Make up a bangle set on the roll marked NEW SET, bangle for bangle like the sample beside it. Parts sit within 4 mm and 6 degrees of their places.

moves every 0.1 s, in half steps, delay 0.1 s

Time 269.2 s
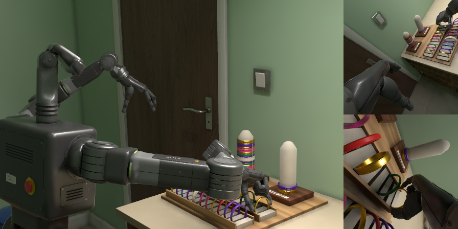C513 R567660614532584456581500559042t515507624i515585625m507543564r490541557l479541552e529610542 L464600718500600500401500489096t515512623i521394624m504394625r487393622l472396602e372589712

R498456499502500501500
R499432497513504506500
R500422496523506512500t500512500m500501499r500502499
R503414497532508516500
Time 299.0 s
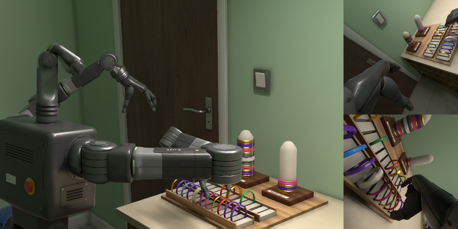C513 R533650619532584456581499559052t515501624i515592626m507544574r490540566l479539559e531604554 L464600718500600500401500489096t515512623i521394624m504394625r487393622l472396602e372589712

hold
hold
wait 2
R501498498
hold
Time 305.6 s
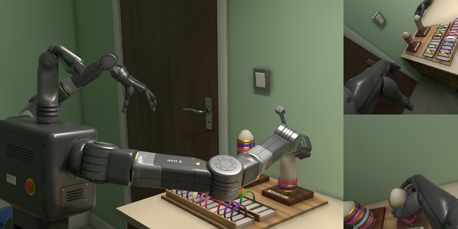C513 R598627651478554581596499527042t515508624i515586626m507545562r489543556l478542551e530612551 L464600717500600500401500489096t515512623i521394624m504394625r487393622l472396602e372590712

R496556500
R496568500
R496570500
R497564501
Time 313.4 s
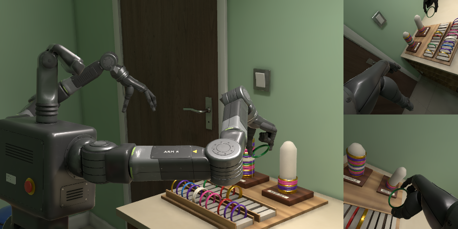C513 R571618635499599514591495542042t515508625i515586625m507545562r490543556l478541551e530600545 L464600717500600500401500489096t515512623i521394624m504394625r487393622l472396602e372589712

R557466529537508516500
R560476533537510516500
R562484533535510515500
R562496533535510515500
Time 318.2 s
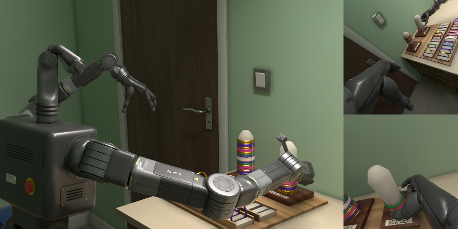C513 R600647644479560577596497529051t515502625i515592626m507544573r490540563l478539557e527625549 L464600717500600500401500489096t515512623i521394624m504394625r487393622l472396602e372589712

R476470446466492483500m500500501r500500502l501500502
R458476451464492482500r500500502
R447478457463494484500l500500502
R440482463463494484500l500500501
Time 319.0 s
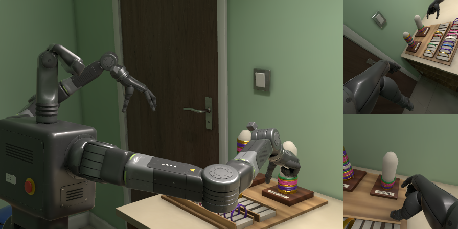C513 R583641625493593537591492540051t515502625i515592626m507544574r490540566l479539559e526611530 L464600717500600500401500489096t515512623i521394624m504394625r487393622l472396602e372589712

R432490475463492484500
R432492477463492484500
R430492476463494484500
R430494476463494484500e502484501
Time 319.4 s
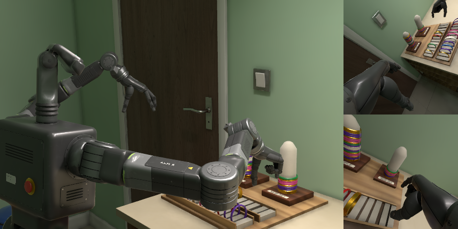C513 R571640619503599513588491546051t515502625i515592626m507544574r490540566l479539559e525609527 L464600717500600500401500489096t515512623i521394624m504394625r487393622l472396602e372589712

R429494478463494484500e505488509
R431494479463492484500
R429498478463492486500
R431502479463492486500
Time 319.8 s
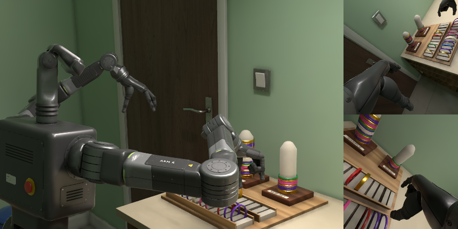C513 R557639613515598488585493552051t515502625i515592626m507544574r490540566l479539559e525607527 L464600717500600500401500489096t515512623i521394624m504394625r487393622l472396602e372589712

R433510479464494487500
R436526481463494484500
R445540485465494485500
R463546490470494489500
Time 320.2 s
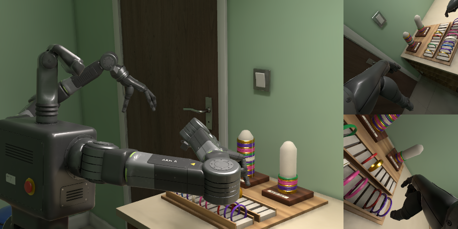C513 R545642608527590466582497557051t515502625i515592626m507544574r490540566l479539559e527608532 L464600717500600500401500489096t515512623i521394624m504394625r487393622l472396602e372589712

R482540496481496494500
R492528499491498496500
R496512500496500498500
hold
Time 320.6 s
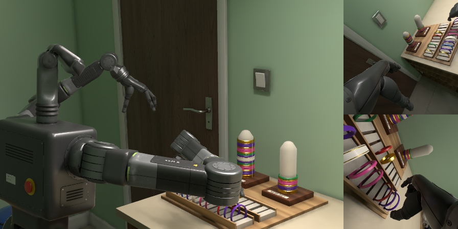C513 R542650606532584456581500559051t515502625i515592626m507544574r490540566l479539559e528611537 L464600718500600500401500489096t515512623i521394624m504394625r487393622l472396602e372589712

hold
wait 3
R499498497
hold
hold
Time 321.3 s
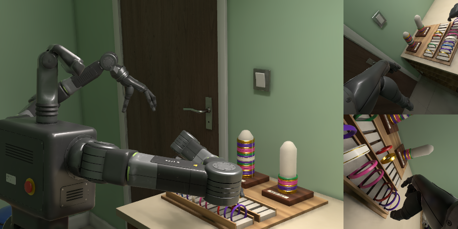C513 R542650606532584456581500559051t515502625i515592626m507544574r490540566l479539559e528611537 L464600718500600500401500489096t515512623i521394624m504394625r487393622l472396602e372589712

R498502499
R498522499
R498542499t500502500i500498500
R498548499t500507500i500492500
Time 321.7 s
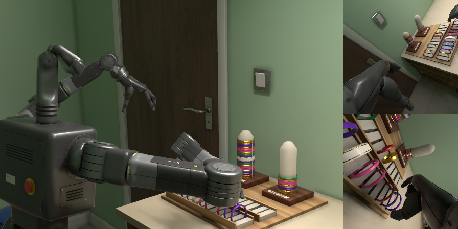C513 R542653606532584456581500559051t515502625i515592626m507544574r490540566l479539559e528612537 L464600718500600500401500489096t515512623i521394624m504394625r487393622l472396602e372589712

R500538500t500511500i500489500
R498522499t500510500i500490500
R498512499t501502500i501498500m500500499
Rt501507500i501493500m500500497r500500498l500500498
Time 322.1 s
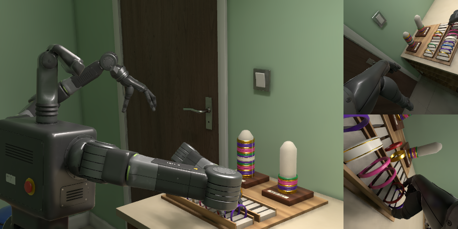C513 R542660606532584456581500559043t514507625i514585625m507544574r490540566l479539559e528614537 L464600718500600500401500489096t515512623i521394624m504394625r487393622l472396602e372589712

Rt501511500i501489500r500500497l501500497
Rm500500497
Rt501512499i501488499m500500497r500500497l501501497
Rm500500497r500500497
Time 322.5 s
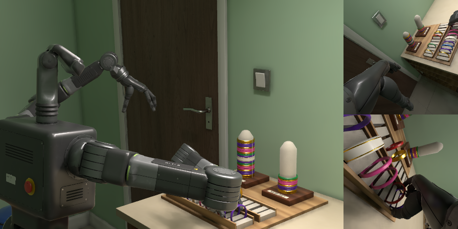C513 R542660606532584456581500559042t515507625i515585626m507544571r490540563l479539557e528615537 L464600718500600500401500489096t515512623i521394624m504394625r487393622l472396602e372589712

R498488499m500500497l500500498
R498470499t501512500m500500497r500500497l500500498
R498446499506502502500
R500426496515504506500m500500497r500501497l500501498
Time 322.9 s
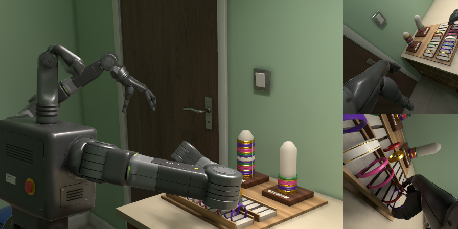C513 R542657606532584456581500559042t515507624i515584625m507544567r491540559l479540554e528614537 L464600718500600500401500489096t515512623i521394624m504394625r487393622l472396602e372589712

R503414497524506510500
R511406500529506515500
R522408510532508516500m500501498r499501499l500501499
R534416521534508517500
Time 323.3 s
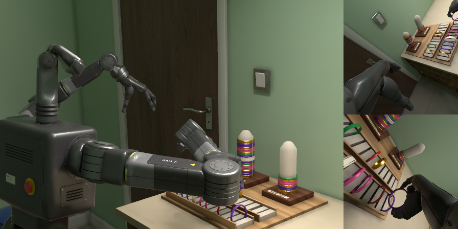C513 R544640607523593470583497555042t515507624i515584625m507544564r491541557l479541552e527608532 L464600717500600500401500489096t515512623i521394624m504394625r487393622l472396602e372589712

R546426531535510515500
R556436537533508514500r500501499
R561444544533508514500
R563452547535508515500
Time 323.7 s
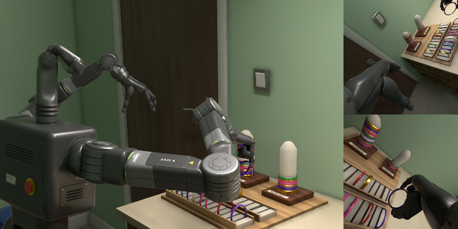C513 R553626615510599492587495549043t515507624i515584625m507545563r490542556l478541551e527605531 L464600718500600500401500489096t515512623i521394624m504394625r487393622l472396602e372589712

R564456548535510515500
R565458546535510515500
R566462548535508515500
R566464548535508515500
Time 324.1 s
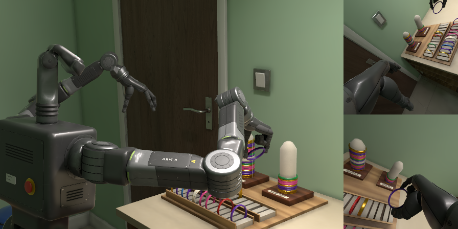C513 R566618626498599515591495542043t515507624i515584625m507545563r490542556l478541551e528605537 L464600717500600500401500489096t515512623i521394624m504394625r487393622l472396602e372589712

R568470549534508513500
R567476551534510513500
R568486554533510514500
R570494554533510514500
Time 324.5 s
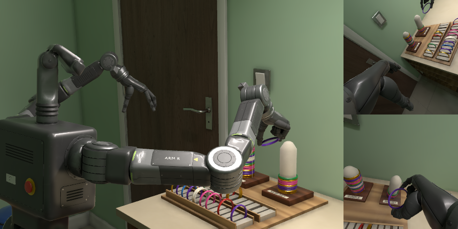C513 R580612637489592538594496535043t515507624i515584625m507545563r490542556l478541551e530605546 L464600717500600500401500489096t515512623i521394624m504394625r487393622l472396602e372589712

R567502551534508513500
R563510547532508512500
R550514539526508511500
R538512532520506509500
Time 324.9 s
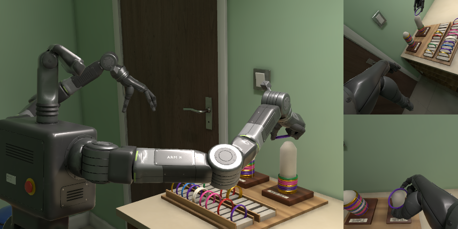C513 R594613648482579558595499530043t515507624i515584625m507545563r490542556l478541551e531607557 L464600718500600500401500489096t515512623i521394624m504394625r487393622l472396602e372589712

R522508520512504503500
hold
hold
Rt502513500i500489500r500501499
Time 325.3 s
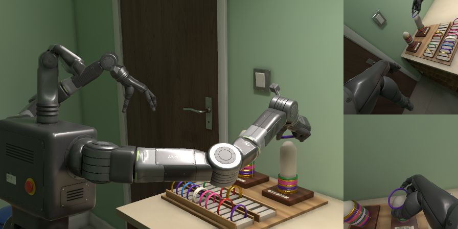C513 R598614652482574564596500528043t515507624i515584625m507545563r490542556l478541551e531608563 L464600718500600500401500489096t515512623i521394624m504394625r487393622l472396602e372589712

hold
hold
hold
hold
R496496500t500511499
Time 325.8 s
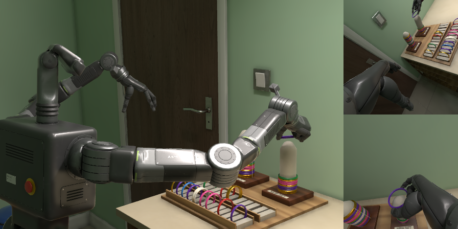C513 R598614652482575564596500527042t516508625i514585625m507545563r490543556l478541551e531608562 L464600718500600500401500489096t515512623i521394624m504394625r487393622l472396602e372589712

hold
hold
hold
R496514498503500497500
R496530498504498495500
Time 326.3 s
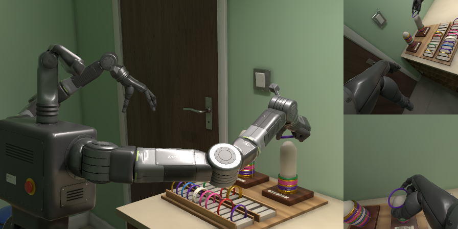C513 R598614652482575564596500527042t516508624i514585625m507545563r490543556l478541551e531608562 L464600717500600500401500489096t515512623i521394624m504394625r487393622l472396602e372589712

R496540498506498496500t499511500i502488500
R498532499507500499500
R499528493515500505500
R500520491527500507500
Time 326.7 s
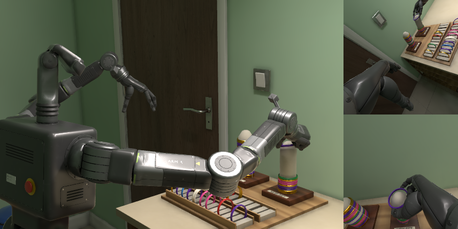C513 R598622652483572567596497528043t515507624i515585626m507545563r490543556l478541551e530613559 L464600717500600500401500489096t515512623i521394624m504394625r487393622l472396602e372589712

R500520491534500508500
R499522493532500507500
R498532495522500505500
R498540499
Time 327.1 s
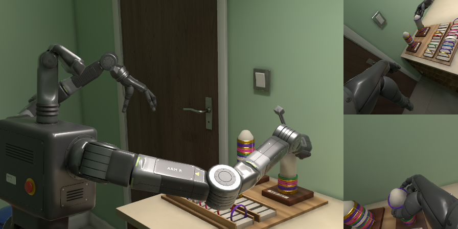C513 R598626651479555581596497527042t515508625i516585626m507545563r490543556l478541551e529620554 L464600717500600500401500489096t515512623i521394624m504394625r487393622l472396602e372589712

R497552501
R496558500
R496562500
R498556499
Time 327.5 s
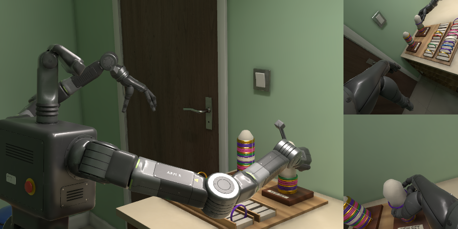C513 R598638651479553582596496527042t515508625i516585626m507545563r490543556l478541551e527626553 L464600717500600500401500489096t515512623i521394624m504394625r487393622l472396602e372589712

R497544501
R496534500t501509500i500491500
R496522500t500503500i500497500
R498512499t500499500i500501500
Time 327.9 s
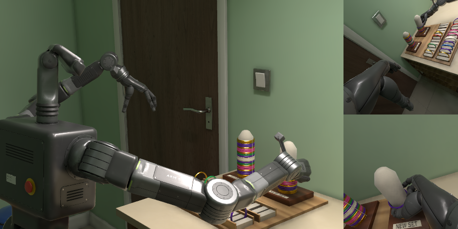C513 R598647651479553582596496527043t515508625i515585626m507545563r490543556l478541551e526630553 L464600717500600500401500489096t515512623i521394624m504394625r487393622l472396602e372589712

Rt500499500i500501500
Rt500498500i500502500
Rt500498500i500502500
Rt500496500i500503500
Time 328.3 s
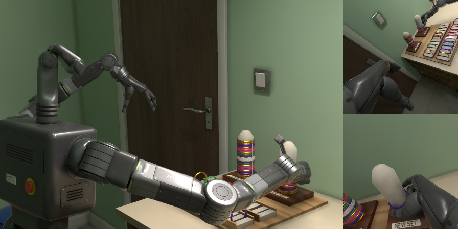C513 R598648651479553582596497527046t515505625i515587626m507545563r490543556l478541551e526631554 L464600717500600500401500489096t515512623i521394624m504394625r487393622l472396602e372589712

Ri500503500m500499503r500498502l500499502
R500492489496500498500i500503500m500499506r500499504l501497503
R504484471493498497500r500497505l500498505
R506476450485498494500m500500506r500499506
R502470435476496490500m500500506l500500502
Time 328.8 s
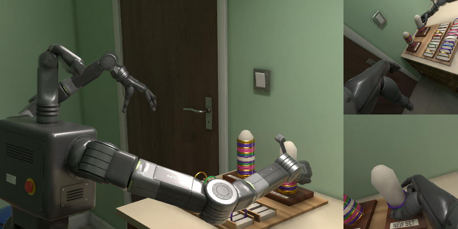C513 R599647649479556580596496528051t515502625i515591626m507544568r490541559l479539554e526630552 L464600718500600500401500489096t515512623i521394624m504394625r487393622l472396602e372589712

R486468431467494486500r500501503l501500502
R463468436463494484500r500500502
R440476448463494484500r500500502l500500502
R424482458463492484500l500500502
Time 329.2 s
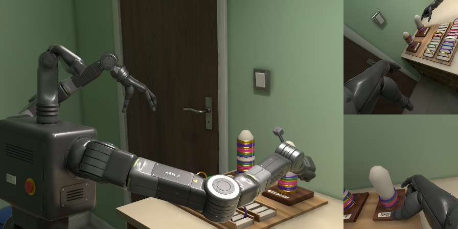C513 R597643635482572567595494532051t515502625i515592626m507544574r490541564l479539558e527622540 L464600717500600500401500489096t515512623i521394624m504394625r487393622l472396602e372589712

R415486474463492484500
R411488490463492484500
R408488501463492484500
R407490512463492484500
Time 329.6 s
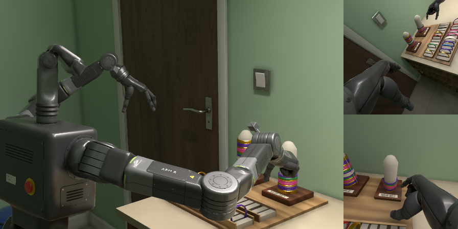C513 R582641628490588546592491538051t515502625i515592626m507544574r490540566l479539559e525616529 L464600717500600500401500489096t515512623i521394624m504394625r487393622l472396602e372589712

R407490518463494484500
R407492523463494484500
R406494525463492484500
R406494527463492486500
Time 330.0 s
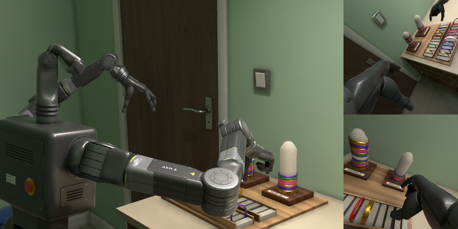C513 R564640629500598522589491544051t515502625i515592626m507544574r490540566l479539559e526615532 L464600717500600500401500489096t515512623i521394624m504394625r487393622l472396602e372589712

R406494527463492486500
R408494526463494484500
R406496527463494484500
R406496527463492484500e510480598
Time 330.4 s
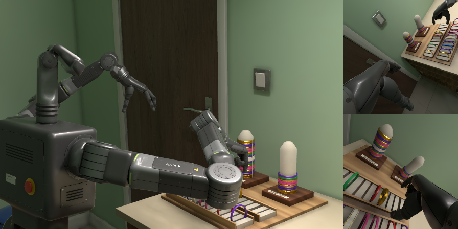C513 R546639633511599497586492550051t515502625i515592626m507544574r490540566l479539559e529615546 L464600718500600500401500489096t515512623i521394624m504394625r487393622l472396602e372589712

R406502527463492486500e506464601
R407508523463494484500e499448602
R417524521463494484500e495436598
R431538518465494485500e489432591
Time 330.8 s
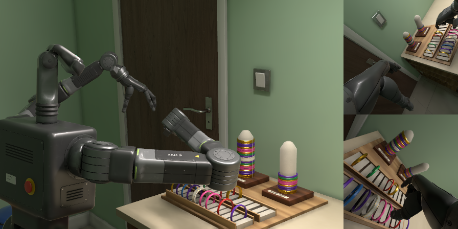C513 R528640637522594473583496555051t515502625i515592626m507544574r490540566l479539559e530610566 L464600718500600500401500489096t515512623i521394624m504394625r487393622l472396602e372589712

R454546511472496490500e487446571
R478542506483498493500e490466544
R494528499493498497500e494484519
R497514497e498496506
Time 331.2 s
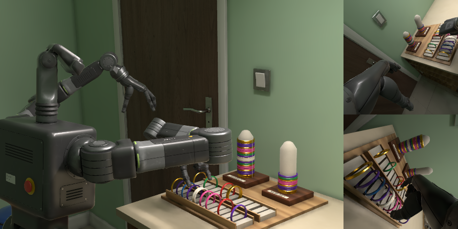C513 R519648639532584457581499558051t515502625i515592626m507544574r490540566l479539559e528598580 L464600718500600500401500489096t515512623i521394624m504394625r487393622l472396602e372589712

hold
hold
hold
hold
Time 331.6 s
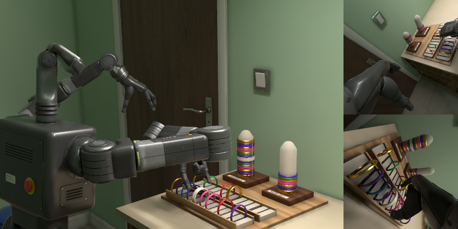C513 R518650639532584456581500559051t515502625i515592626m507544574r490540566l479539559e527598581 L464600718500600500401500489096t515512623i521394624m504394625r487393622l472396602e372589712

hold
R502498496
hold
hold
hold
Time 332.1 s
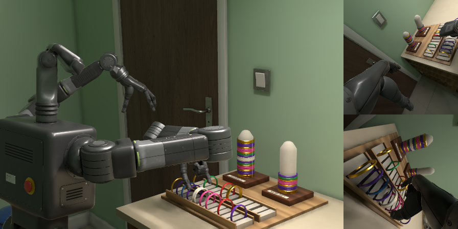C513 R519650639532584456581500559051t515502625i515592626m507544574r490540566l479539559e528598581 L464600718500600500401500489096t515512623i521394624m504394625r487393622l472396602e372589712

R498522499e500498504
R498544499t500502500i500499500e498496510
R501548498t500507500i500494500e494494513
R501536498t500511500i500490500e495488511
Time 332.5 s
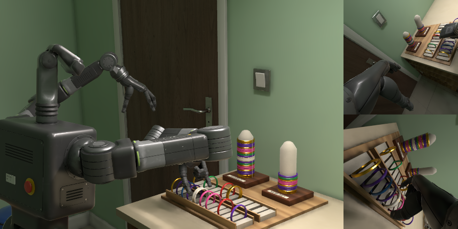C513 R519654639532584456581500559050t515502625i515591626m507544574r490540566l479539559e527598582 L464600718500600500401500489096t515512623i521394624m504394625r487393622l472396602e372590712

R499524497t500510500i500490500e496488509
R498514499t500501500i500500499e496490509
Rt502505500i501495500m500500498r500500499l500500499
R499500497t502510500i501490500m500500497r500500497l501500497
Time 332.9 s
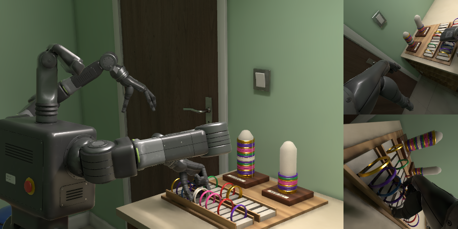C513 R519660639532584456581500559043t514508625i515587626m507544574r490540566l479539559e527595584 L464600718500600500401500489096t515512623i521394624m504394625r487393622l472396602e372589712

Rm500500497
Rt501513499i501488500m500500497r500500497l501501497
Rt501512499m500500497r500500497l501501497
R499490497m500500497e500488500
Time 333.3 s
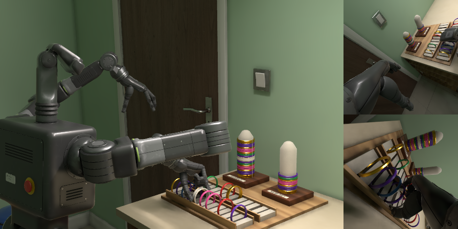C513 R519660639532584456581500559041t515509625i515586625m507544570r490540562l479539556e527595583 L464600718500600500401500489096t515512623i521394624m504394625r487393622l472396602e372589712

R499472497m500500497r500500497l500500498e498468499
R501446498506502502500e496442489
R501424498515504506500m500500497r499501497l500500498e495426472
R509410495521506511500e502438444
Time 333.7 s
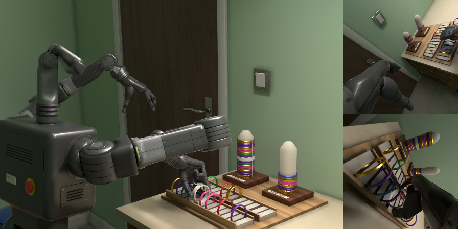C513 R519655639531585457581500559041t515509624i515586626m507544566r491540559l479540553e526589583 L464600718500600500401500489096t515512623i521394624m504394625r487393622l472396602e372590712

R521404496529508515500e507458424
R542410499532508516500m500501498r500501499l500501499
R560420502535508515500
R575430504535508515500
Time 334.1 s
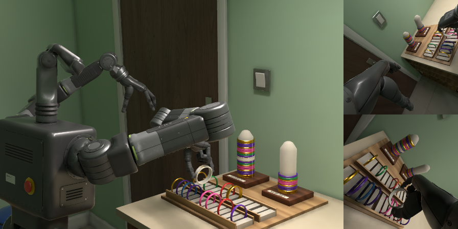C513 R523637639521594473584497554041t515509624i515586626m507544564r490541557l479540552e527579569 L464600718501600500401501489096t515512623i521394624m504394625r487393622l472396602e372589712

R582442507535508515500r500501499l500501499
R590448509534510517500
R593456508534510517500
R593458508535508515500
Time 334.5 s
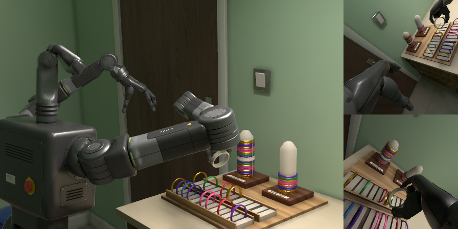C513 R539626642509599495588495548042t515509624i515586626m507545563r490542556l478542551e529581554 L464600718500600500401500489096t515512623i521394624m504394625r487393622l472396602e372589712

R590462509536508513500
R592462509535508515500
R593464508535510515500
R592466509535510515500
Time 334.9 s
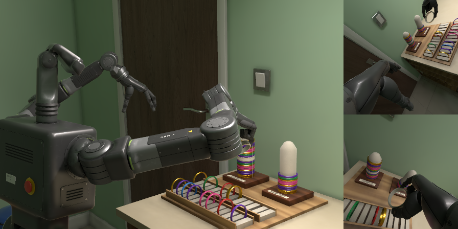C513 R558618645497598519591495541042t515509624i515586626m507545563r490542556l478542551e529585547 L464600717500600500401500489096t515512623i521394624m504394625r487393622l472396602e372589712

R594472510535510515500
R596478511535508515500
R596486511535508515500
R589494510534508513500
